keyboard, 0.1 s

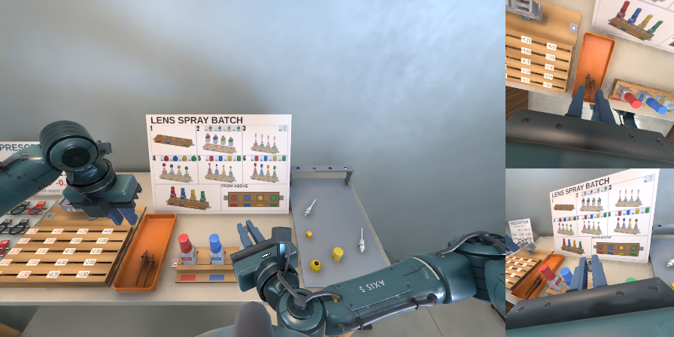R -15 407 284, -38 26 89, 92 -1 40, 10. L -279 399 304, -1 99 11, 100 1 2, 20. Base. Head 0 40. Camera 1362, 0 64 76, 100 0 0

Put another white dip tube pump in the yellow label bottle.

R> f9 x9
